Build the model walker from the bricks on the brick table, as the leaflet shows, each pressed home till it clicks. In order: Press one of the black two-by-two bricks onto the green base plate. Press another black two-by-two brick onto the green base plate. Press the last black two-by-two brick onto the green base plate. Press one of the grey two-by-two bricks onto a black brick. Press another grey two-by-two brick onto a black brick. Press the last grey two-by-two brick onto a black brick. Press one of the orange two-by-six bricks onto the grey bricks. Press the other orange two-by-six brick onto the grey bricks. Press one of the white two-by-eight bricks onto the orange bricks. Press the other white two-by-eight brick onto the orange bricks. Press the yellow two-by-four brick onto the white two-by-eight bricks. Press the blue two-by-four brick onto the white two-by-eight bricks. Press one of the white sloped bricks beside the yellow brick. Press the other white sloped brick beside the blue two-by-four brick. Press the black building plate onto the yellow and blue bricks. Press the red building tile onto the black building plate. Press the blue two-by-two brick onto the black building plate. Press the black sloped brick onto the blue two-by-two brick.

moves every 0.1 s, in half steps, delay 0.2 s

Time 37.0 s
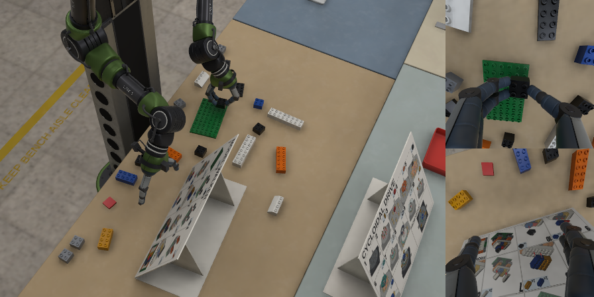C555 R466842462500600500558500582126t500425646i512574647m488574647e416771536 L514868562497600501596503472025t500520644i512478646m488478646e500768641

L501524503
L499522502
L500516500
L500514500
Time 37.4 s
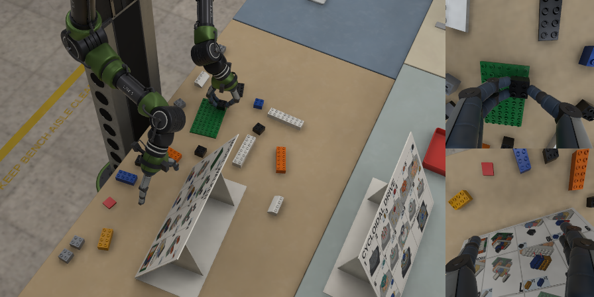C555 R466842462500600500558500582126t500425646i512574647m488574647e416771536 L515872562495600502596505472025t500520644i512478646m488478646e499769639

L500510500
L500512500
L499516502
L499522502
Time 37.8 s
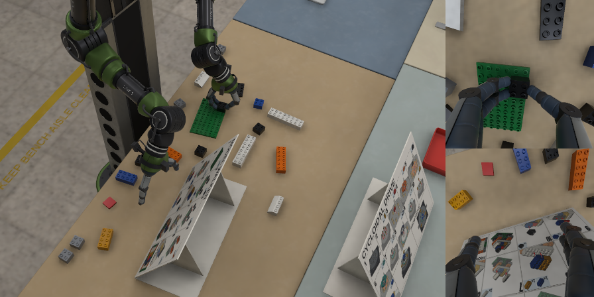C555 R466842462500600500558500582126t500425646i512574647m488574647e416771536 L515874562495600502596505472025t500520644i512478646m488478646e499769638

L499522502
L499520502t500471485i500526490m500526490
L499518502
L499512502
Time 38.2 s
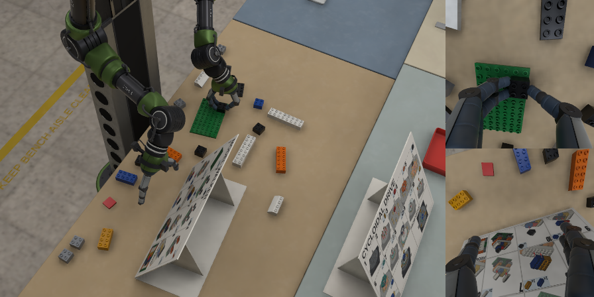C555 R465842462500600500558500582126t500425646i512574647m488574647e416771536 L515875562495600502596505471024t500520644i512478646m488478646e499769637

L499504502
L499502502
hold
hold
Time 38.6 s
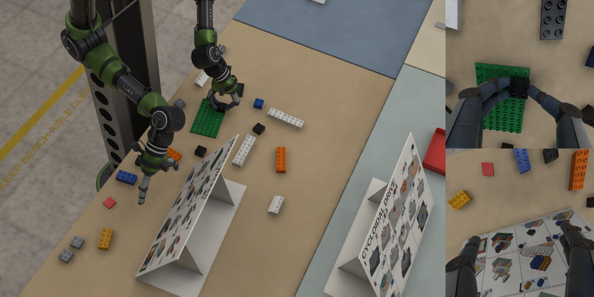C555 R466842462500600500558500582126t500425646i512574647m488574647e416771536 L515875562495600502596505472024t500520643i512478646m488478646e499769637

hold
L499502502t500478490i500520493m500520493
L499500502t500492497i500507498m500507498
L500498500t500501500i500499500m500499500
L500494500t500502500i500498500m500498500
L500474500t500503500i500497500m500497500
L503452497501502498500t500503500i500496500m500496500
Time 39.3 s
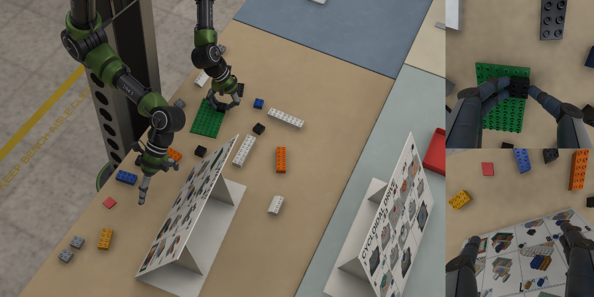C555 R466842462500600500558500582126t500425646i512574647m488574647e416771536 L515875562495600502596505472028t500522643i512476646m488476646e499769638

L529442478503512499500t500511501i500491500m500491500
L561444453505522498500
L592452428505534498500t500508501
L614460414504540495500t500504501
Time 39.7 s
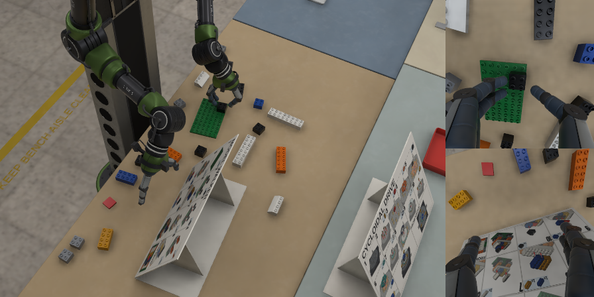C555 R466842462500600500558500582126t500425646i512574647m488574647e416771536 L517868561495600503595505469042t500529644i512470646m488470646e498769640

L619470412498542495500
L617480420494542494500
L598494436491536495500
L576506452491528495500
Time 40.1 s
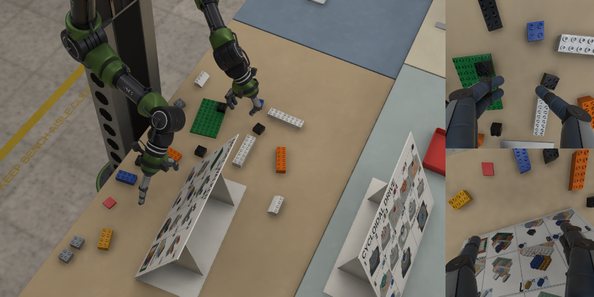C555 R466842462500600500558500582126t500425646i512574647m488574647e416771536 L534862548497600505586505449051t500535645i512466646m488466646e491771629

L545518473
L521522488
L507518498
L500510500
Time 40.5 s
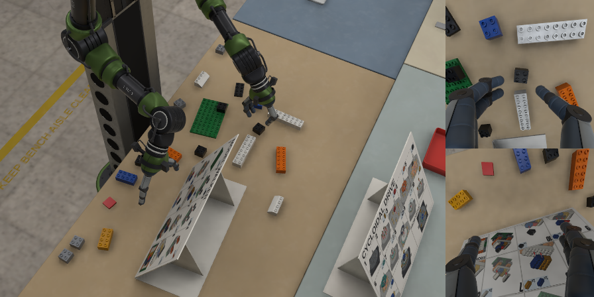C555 R466842462500600500558500582126t500425646i512574647m488574647e416771536 L546863540500600501578501437051t500535645i512466646m488466646e492773619

hold
hold
hold
L499518504498502499500
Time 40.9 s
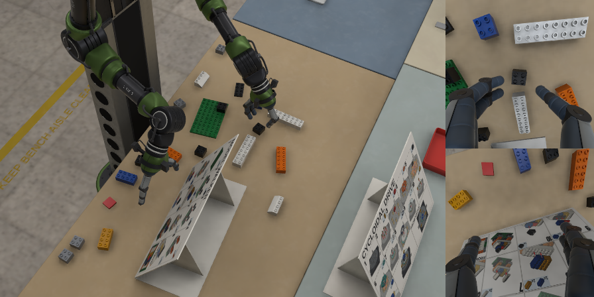C555 R466842462500600500558500582126t500425646i512574647m488574647e416771536 L547865539500600501577500437051t500535645i512466646m488466646e493774618

L499538504
L498550506
L499550504
L499542502
L499532502
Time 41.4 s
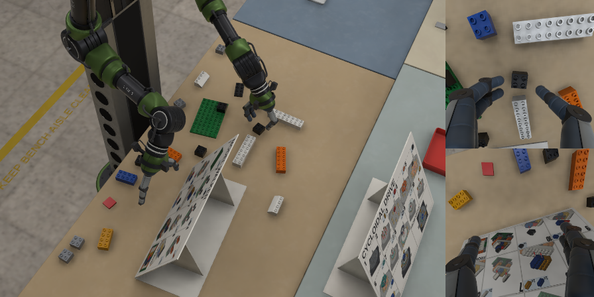C555 R466842462500600500558500582126t500425646i512574647m488574647e416771536 L547869540500600500577500436051t500535645i512466646m488466646e493774617

hold
L498508499
hold
hold
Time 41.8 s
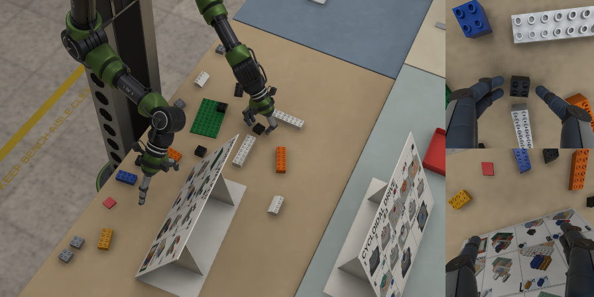C555 R466842462500600500558500582126t500425646i512574647m488574647e416771536 L547875540500600500577500436051t500535645i512466646m488466646e495774614

hold
L499500502t500496500i500504500m500504500
L499502502t500488500i500512500m500512500
hold
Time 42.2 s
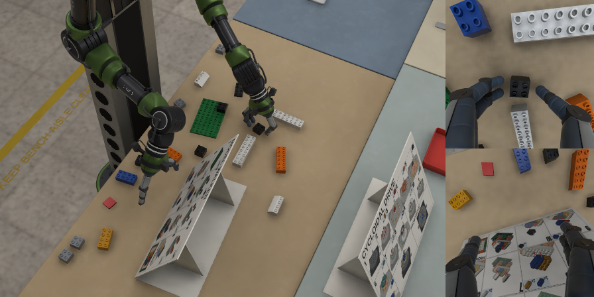C555 R466842462500600500558500582126t500425646i512574647m488574647e416771536 L546876540500600500577500436051t500535645i512466646m488466646e495774614

Lt500488500i500512500m500512500
Lt500489500i500512500m500512500
L499496502t500492497i500506498m500506498
L499476502t500480491i500515494m500515494
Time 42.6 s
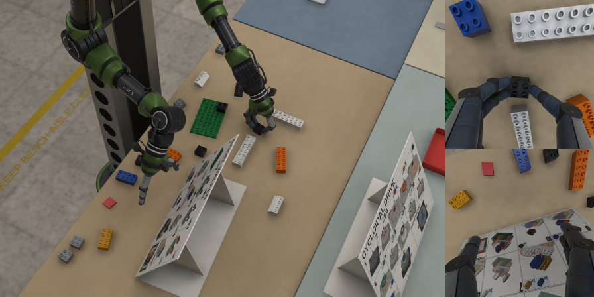C555 R466842462500600500558500582126t500425646i512574647m488574647e416771536 L547876540500600500577500436028t500523646i512478647m488478647e495774614

L494454500t500469483i500524489m500523489
L460442499505490504500m500524489
L418444497511480506500t500470485i500527489m500527489
L378456498513466506500i500528488
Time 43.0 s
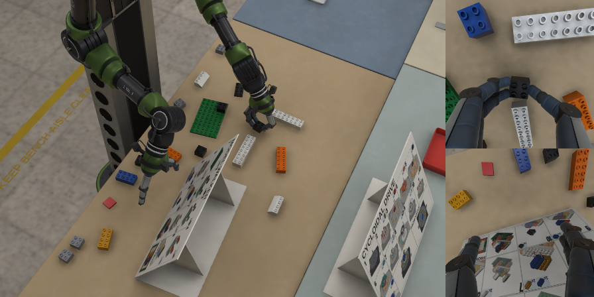C555 R466842462500600500558500582126t500425646i512574647m488574647e416771536 L546872540500600500577500436025t500520644i512478647m488478646e494774615

L355464499511460506500
L349474501503456503500
L360484502497456501500
L387500503494462498500
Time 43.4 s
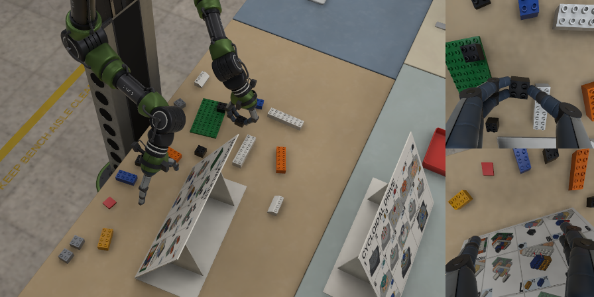C555 R466842462500600500558500582126t500425646i512574647m488574647e416771536 L527864539497600505587506451025t500520644i512478647m488478646e495773621

L418516504492470497500
L453526503
L476530502
L491522501
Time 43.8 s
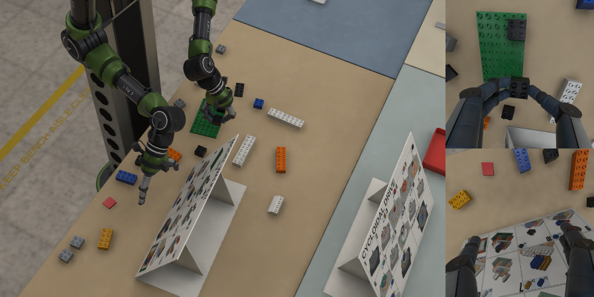C555 R466842462500600500558500582126t500425646i512574647m488574647e416771536 L510865540498600502595503469025t500520644i512478647m488478646e501773623

hold
hold
hold
hold
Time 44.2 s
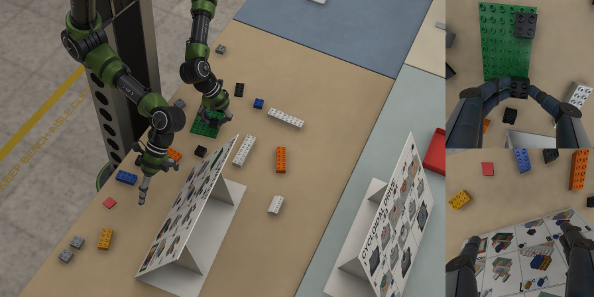C555 R466842462500600500558500582126t500425646i512574647m488574647e416771536 L508868540497600501596503471025t500520644i512478647m488478646e501774621

L500508500501500503500
L502518501503498503500
L502526501503498503500
L501528503
L500524500
L500518500
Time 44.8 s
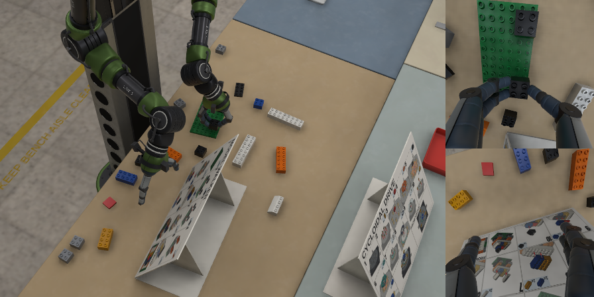C555 R466842462500600500558500582126t500425646i512574647m488574647e416771536 L508870540496600502596505472025t500520644i512478647m488478646e501774619

L500514500
L499510502
L499512502
L499516502t500472487m500528488
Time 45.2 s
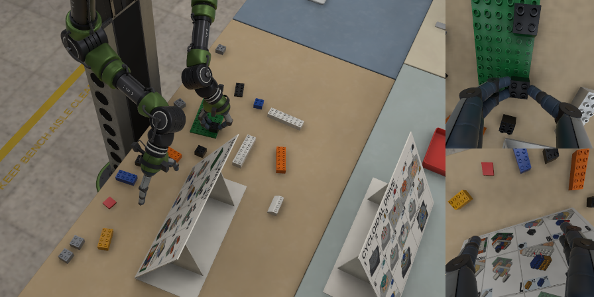C555 R466842462500600500558500582126t500425646i512574647m488574647e416771536 L508874539495600502596505472025t500520644i512478647m488478646e501774617

L499522502
L499524502
Lt500470484i500526489m500526489
L499518502
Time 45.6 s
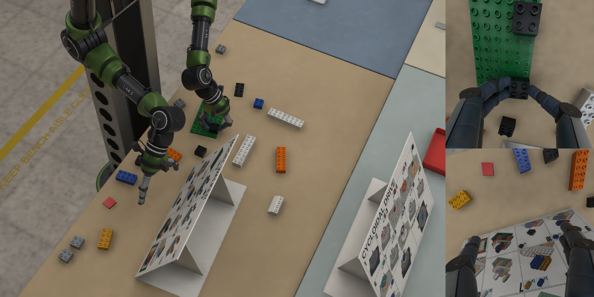C555 R466842462500600500558500582126t500425646i512574647m488574647e416771536 L508875539496600502596505472024t500520644i512478646m488478646e501774617

L499512502
L499504502
L499502504
hold
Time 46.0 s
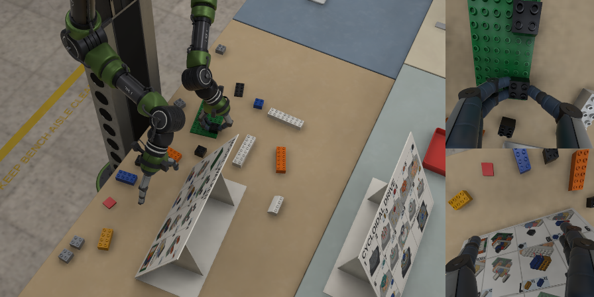C555 R466842462500600500558500582126t500425646i512574647m488574647e416771536 L508875539496600502596505472024t500520643i512478646m488478646e501774616

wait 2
L499502502t500477490i500520493m500520493
L499500502t500492497i500507498m500507498
L499498502t500501500i500499500m500499500
L499494502t500502500i500498500m500498500
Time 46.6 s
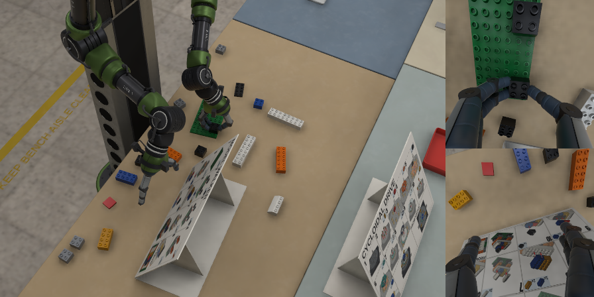C555 R466842462500600500558500582126t500425646i512574647m488574647e416771536 L508875539495600502596505472026t500521643i512477646m488477646e501774617

L499474502t500503500i500497500m500497500
L495452496500502500500t500503500i500497500m500497500
L480438466501508498500t500511501i500491500m500491500
L463440430500516494500
L450450400498522493500t500508501
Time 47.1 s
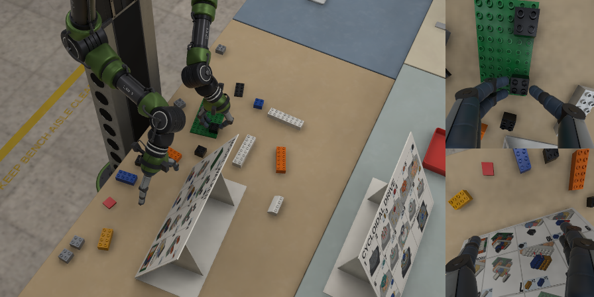C555 R466842462500600500558500582126t500425646i512574647m488574647e416771536 L508870539495600502596505471034t500525643i512474646m488473646e501774619

L443464389496524494500t500504501
L448480400495522496500
L456496419496520499500
L472510452
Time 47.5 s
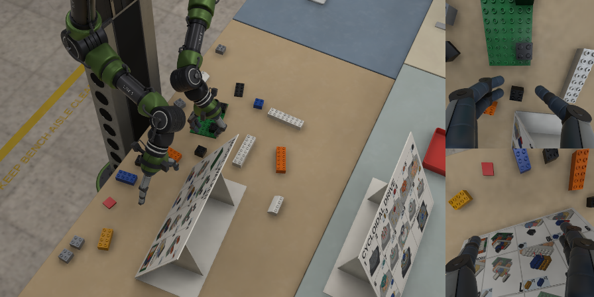C555 R466842462500600500558500582126t500425646i512574647m488574647e416771536 L500863524499600501592501461050t500534645i512466646m488466646e500775610

L484520478
L496518494
hold
hold
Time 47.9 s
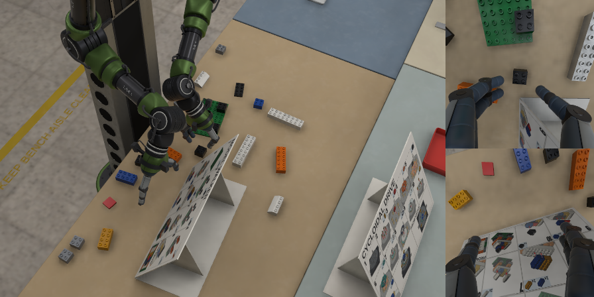C555 R466842462500600500558500582126t500425646i512574647m488574647e416771536 L496864516500600501589500454051t500535645i512466646m488466646e498775601

hold
hold
L501518504
L500538506499500497500
L500550506
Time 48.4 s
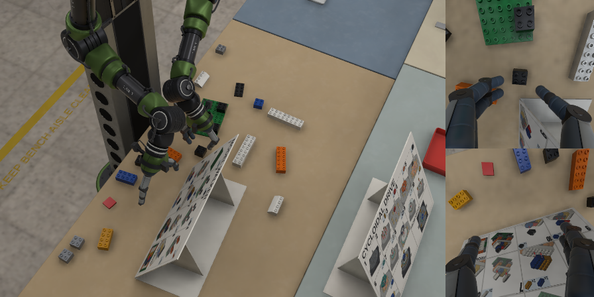C555 R466842462500600500558500582126t500425646i512574647m488574647e416771536 L496865515500600500589501454051t500535645i512466646m488466646e498775600

L501552504
L499542502
L499532502
L499518502
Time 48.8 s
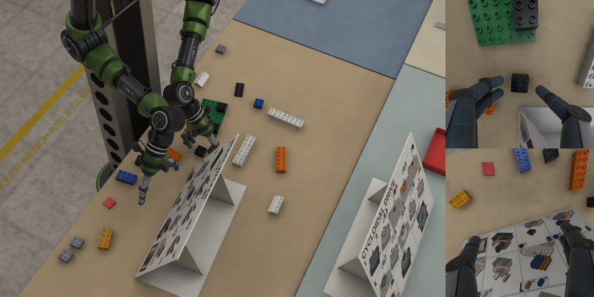C555 R466842462500600500558500582126t500425646i512574647m488574647e416771536 L496873516501600500589499454051t500535645i512466646m488466646e498774597

hold
hold
hold
L499500502t500496500i500504500m500504500
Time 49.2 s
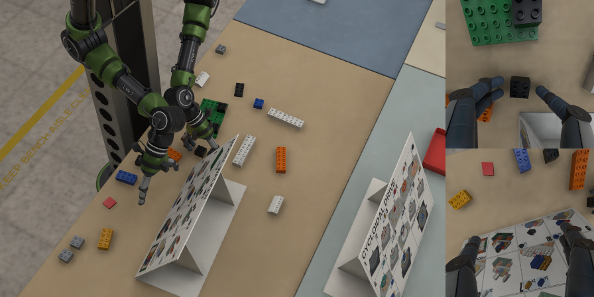C555 R466842462500600500558500582126t500425646i512574647m488574647e416771536 L496876516501600500589499454051t500535645i512466646m488466646e497774595

L499502502t500488500i500512500m500512500
hold
Lt500488500i500512500m500511500
Lt500489500i500512500m500511500
L499496502t500495498i500504499m500503499
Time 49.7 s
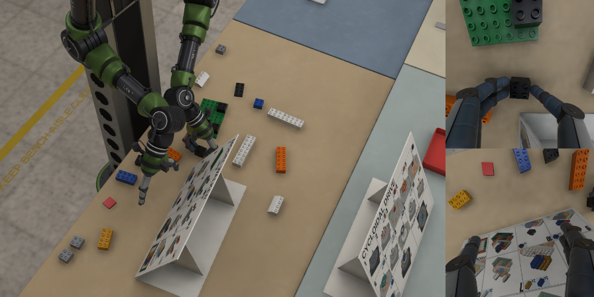C555 R466842462500600500558500582126t500425646i512574647m488574647e416771536 L496876516501600500589499454031t500524645i512476646m488476646e497774595

L499476502t500483492i500513495m500513495
L502456507500498500500t500471485i500522490m500522491
L503444539499494497500t500470484i500524489m500524490
L504446580499488497500t500470485i500527489m500526489
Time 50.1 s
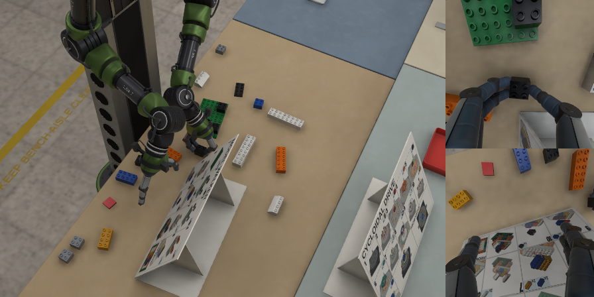C555 R466842462500600500558500582126t500425646i512574647m488574647e416771536 L496875516501600500589499454026t500521645i512478647m488478646e497774595

L506458623499484497500
L509466647501482498500
L512476663502482501500
L514484663504484501500
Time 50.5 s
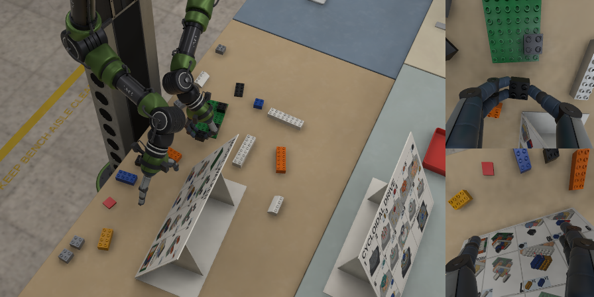C555 R466842462500600500558500582126t500425646i512574647m488574647e416771536 L497866528502600499592498460025t500520644i512478647m488478646e500775608

L512490654504486506500
L511494639504490508500
L508504611502492507500
L506518582500494506500
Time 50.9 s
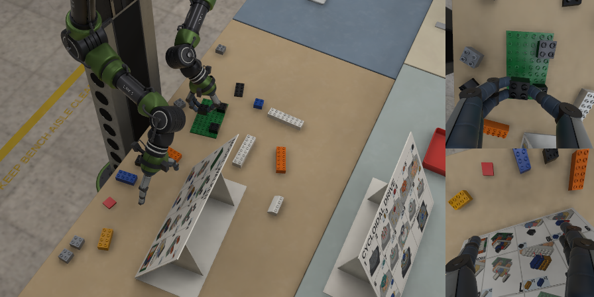C555 R466842462500600500558500582126t500425646i512574647m488574647e416771536 L499864554501600501595499468025t500520644i512478647m488478646e508771629

L503526547501496504500
L500528523
L499520508
L499512502
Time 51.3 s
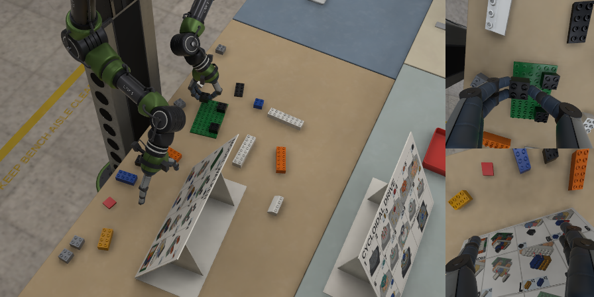C555 R466842462500600500558500582126t500425646i512574647m488574647e416771536 L499866567497600500596503471025t500520644i512478647m488478646e515767639

hold
hold
hold
L500508500
L501518498501500503500
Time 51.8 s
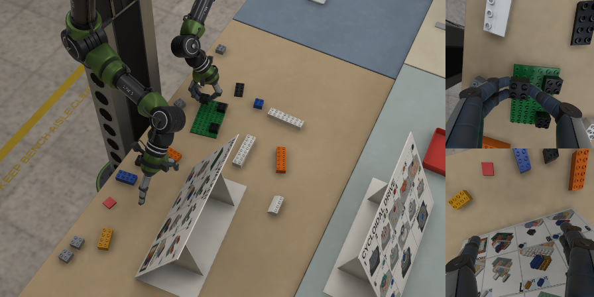C555 R466842462500600500558500582126t500425646i512574647m488574647e416771536 L499868567497600501596503471025t500520644i512478647m488478646e514768639

L501526498
L501528498t500472486i500527488m500527488
L500524500
L499518502
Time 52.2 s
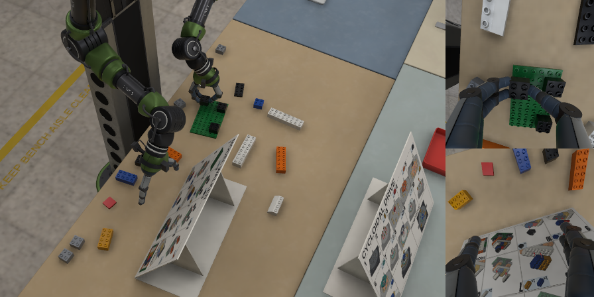C555 R466842462500600500558500582126t500425646i512574647m488574647e416771536 L500871567496600502596504471025t500520644i512478647m488478646e513768638

L499514502
L500512500
L500512500
L500516500
